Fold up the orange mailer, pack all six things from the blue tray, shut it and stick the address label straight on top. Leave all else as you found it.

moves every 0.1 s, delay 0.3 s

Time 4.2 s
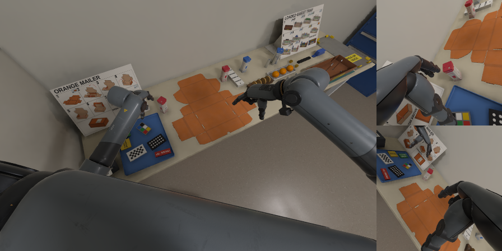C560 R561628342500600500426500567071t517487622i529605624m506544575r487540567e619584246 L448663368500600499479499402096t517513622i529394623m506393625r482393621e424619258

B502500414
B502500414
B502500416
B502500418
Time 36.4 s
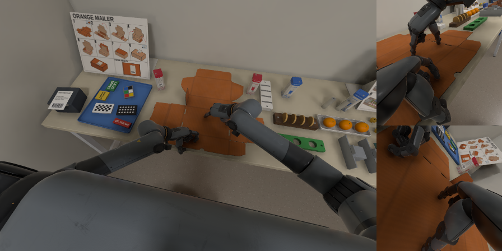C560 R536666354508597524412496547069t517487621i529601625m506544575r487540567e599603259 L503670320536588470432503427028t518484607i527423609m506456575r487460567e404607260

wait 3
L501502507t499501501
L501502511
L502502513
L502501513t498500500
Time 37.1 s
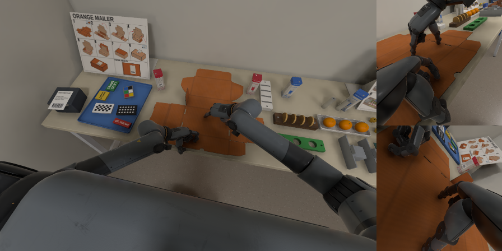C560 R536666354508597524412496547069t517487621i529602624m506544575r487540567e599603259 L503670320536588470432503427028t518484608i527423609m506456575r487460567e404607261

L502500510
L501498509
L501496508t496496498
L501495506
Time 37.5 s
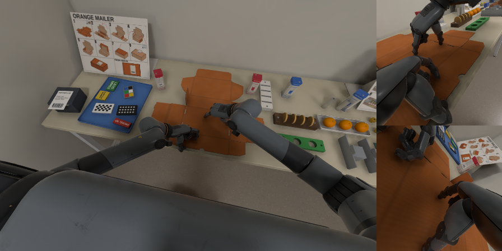C560 R536666354509597524412496547069t517487621i529602624m506544575r487540567e599603259 L504670323536588470432503426032t519488609i527423609m506456575r487460567e405607264

L500496501t497495497
Rt503505502 L500498497t497495497
L500504498t498495497
L500508500
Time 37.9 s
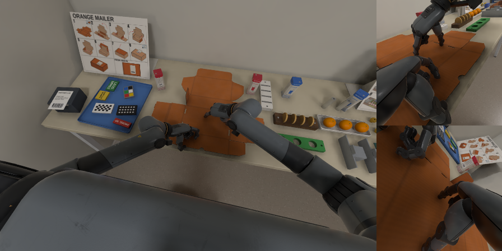C560 R536666354509597524412496547069t517487621i529602624m506544575r487540567e599603259 L504668323537588470433503426030t517486609i527423609m506456575r487460567e404607263

L501507503t501501500
L502504506t502503501
Rt503505501 L502504508
L502502508t501502501
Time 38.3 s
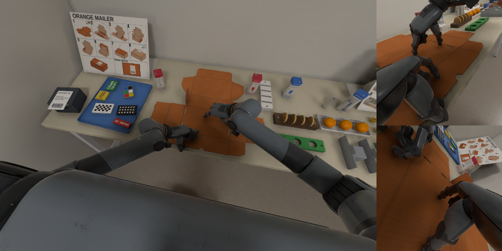C560 R536666354508597524412496547069t517487621i529601625m506544575r487540567e599603259 L503669322537588471432503426025t516481606i527423609m506456575r487460567e404607262

Rt502505501 L502495507
L502485507
Rt502505501 L501480507t499500500
L501480508
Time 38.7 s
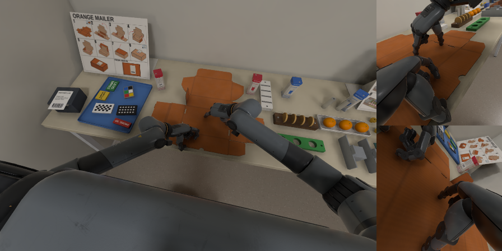C560 R536666354508597524412496547069t517487621i529601624m506544575r487540567e599603259 L504668324536588470432503426028t518485608i527423609m506456575r487460567e404607264

L502481512
L503483515
L504485517
L504488519
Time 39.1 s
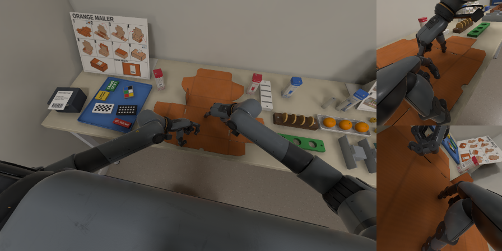C560 R536666354509597524412496548069t517487621i529602624m506544575r487540567e599603259 L504660327537588471432503426028t517485608i527423609m506456575r487460567e403605266

L504491521501499500500
L503495521503497501500
L501501519507493502500
L499505518511490503500
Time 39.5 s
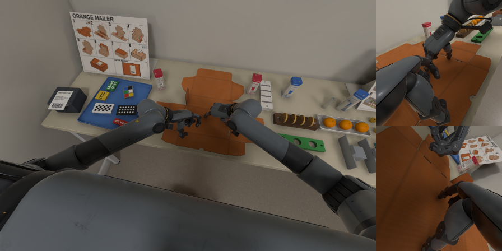C560 R536666354509597524412496548069t517487621i529602624m506544575r487540567e599603259 L506654334537589471433504426028t517485608i527423609m506456575r487460567e404605272

L497506517513487504500
L496505518513486505500
L497505519511485506500
L497506520510485507500
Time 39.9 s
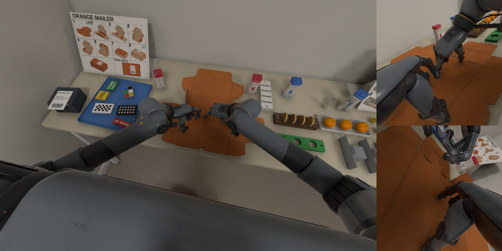C560 R536666354509597524412496548069t517487621i529602624m506544575r487540567e599603259 L505654341535593489443512419028t517485608i527423609m506456575r487460567e409610267

L498508522508485508500
L500509522506486509500
L501507516503491506500
hold
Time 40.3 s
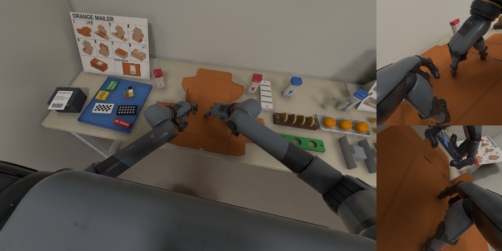C560 R536666354509597524412496548069t517487621i529602624m506544575r487540567e599603259 L503656350526596509459520411028t517485608i527423609m506456575r487460567e420617258

hold
hold
hold
hold
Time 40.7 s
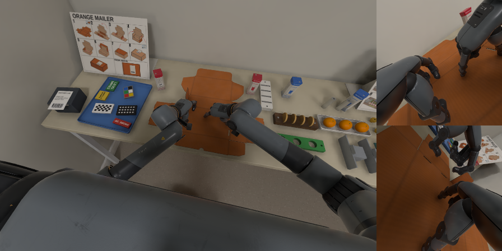C560 R536666354509597524412496548069t517487621i529602624m506544575r487540567e599603259 L503658353521597514465520408028t517485608i527423609m506456575r487460567e426619258

L501502502500500500500
hold
hold
hold
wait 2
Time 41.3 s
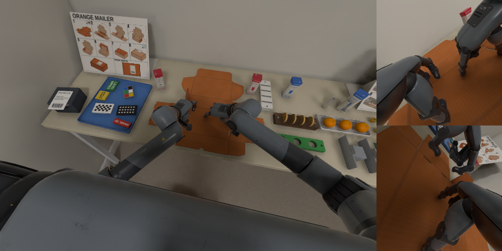C560 R536666354509597524412496548069t517487621i529602624m506544575r487540567e599603259 L503658353521597514465521409028t517485608i527423609m506456575r487460567e426619258

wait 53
L501501494496505498500
L501501484492511495500
L500501480490513494500
L501502479489513494500
L502501479489514494500
L502501480489514494500
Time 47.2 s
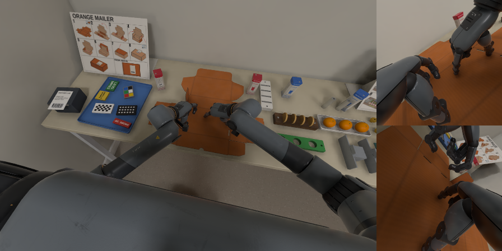C560 R536666354509597524412496548069t517487621i529602624m506544575r487540567e599603259 L503657347527596503456515412028t517485608i527423609m506456575r487460567e418616259

L502501480489513494500
L501502479489513494500
L500507477491511495500
L498514475493508496500
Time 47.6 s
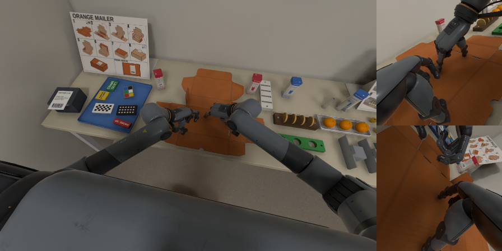C560 R536666354509597524412496548069t517487621i529602624m506544575r487540567e599603259 L504657336534592483440507420028t517485608i527423609m506456575r487460567e408610265

L497524474
L497529478
L498527487
L499518498
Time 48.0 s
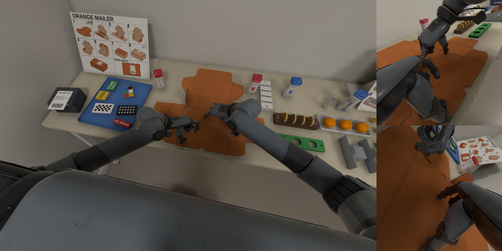C560 R536666354508597524412496548069t517487621i529602624m506544575r487540567e599603259 L504662325536588470432504427028t517485608i527423609m506456575r487460567e403606264

L500509502
hold
hold
hold
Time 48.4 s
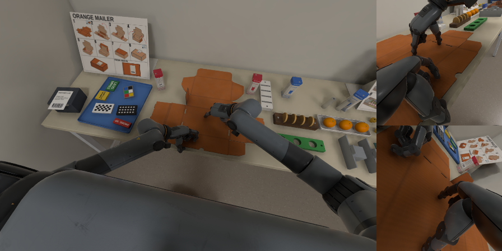C560 R536666354509597524412496548069t517487621i529602624m506544575r487540567e599603259 L503670321536588470432504427028t517485608i527423609m506456575r487460567e404607261

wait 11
Lt499501501
hold
hold
L501503502
L501503503
L501502506
L502502509
L503502511
L502501511
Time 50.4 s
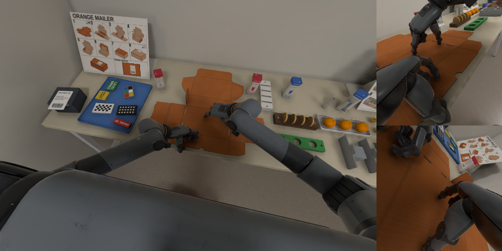C560 R536666354509597524412496548069t517487621i529602624m506544575r487540567e599603259 L503670321536588470432503427029t518485608i527423609m506456575r487460567e404607262

Lt498498499
L502502508
Lt496495498
hold
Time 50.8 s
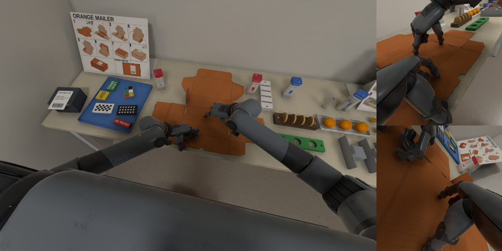C560 R536666354509597524412496548069t517487621i529602624m506544575r487540567e599603259 L503670324536588470432503427032t520488609i527423609m506456575r487460567e405607264

Lt495494497
Lt495493497
R503519498 Lt494493497
Lt494493497
Lt494493496
hold
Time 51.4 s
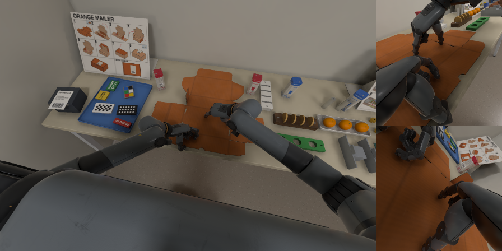C560 R536666355509597525412496548069t517487621i529602624m506544575r487540567e599603259 L503670324536588469432503427031t519487609i527423609m506456575r487460567e405607264

Rt503505501 Lt495494496
Lt496495497
Rt503504501
hold
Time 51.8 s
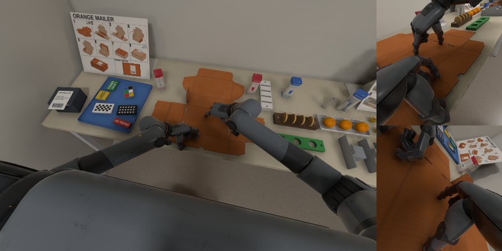C560 R536666355509597525412495548067t517489621i528600625m506544575r487540567e599603259 L503670324536588470432503427027t516483607i527423609m506456575r487460567e405607264

hold
Lt497496498
Rt504504501
Lt497497498
hold
Lt498497498
hold
hold
hold
Rt504504501 Lt498497498
L502501507
Lt498498498
hold
hold
hold
hold
hold
Rt505504501
hold
Lt498498498
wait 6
L502499507
L502497507
Rt504503501 L502495507
L502494507t498498498
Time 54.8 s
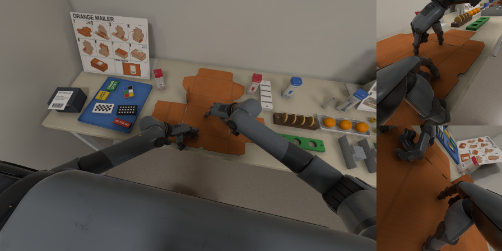C560 R536666355509597525412496548067t517489622i528600625m506544575r487540567e599603259 L503670324536588470432503427028t517484608i527423609m506456575r487460567e405607264

R504520496 L502495507
R504520496 L502495507
Rt504503500
hold
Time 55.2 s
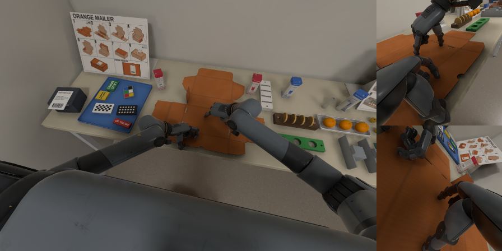C560 R536666355508597525412495547067t517488622i528599625m506544575r487540567e599603259 L503668324536588470432503427028t517484608i527423609m506456575r487460567e405607264

Rt504503501
Rt504503501
hold
hold
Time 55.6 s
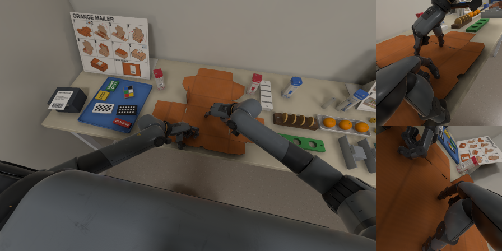C560 R536666355508597525412495548067t517488621i528599625m506544575r487540567e599603259 L503668324536588470432503427028t517484608i527423609m506456575r487460567e405607264

hold
Lt499498498
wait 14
Lt499498497
hold
hold
hold
hold
hold
hold
Lt498499498
hold
hold
hold
hold
hold
hold
hold
hold
hold
hold
hold
L502490509500501500500
L502482512500502500500
L503478515
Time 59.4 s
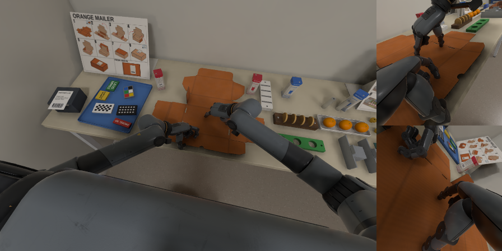C560 R536666355508597525412496548067t517488622i528600625m506544575r487540567e599603259 L503668324536588470432503427028t517484608i527423609m506456575r487460567e404607264

L503479518
L504481520
L504484521
L505486523
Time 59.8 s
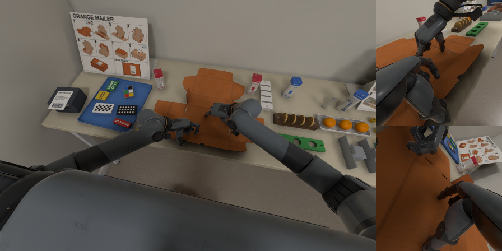C560 R536666355509597525412496548067t517489622i528600625m506544575r487540567e599603259 L504660327536588469431503428029t518485608i527423609m506456575r487460567e403605268

L505489524
L504494524503498500500
L503499523506496501500
L500505520509492502500
